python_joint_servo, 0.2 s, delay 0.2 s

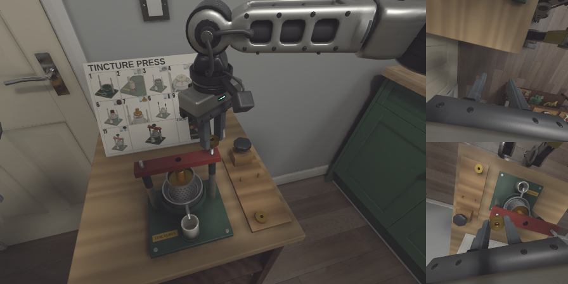R joints 103 32 -97 102 -80 88 -141, 430 -102 1030, 0 0 -100, -50 86 -1, 29. L joints 101 69 -95 120 -84 92 -40, 370 284 1017, 0 0 -100, -100 0 0, 44. Torso joints 439. Base. Camera 120 -22 1317, 71 -19 -68, -26 -97 0
right.servo_j([1.791, 0.556, -1.694, 1.772, -1.393, 1.532, -2.467])
right.gripper.move(0.029)
left.servo_j([1.754, 1.209, -1.661, 2.092, -1.471, 1.613, -0.691])
left.gripper.move(0.044)
torso.move(0.439)
base.move(0.000, 0.000, 0.000)

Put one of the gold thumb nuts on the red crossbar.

right.servo_j([1.773, 0.558, -1.703, 1.778, -1.412, 1.516, -2.463])
right.gripper.move(0.021)
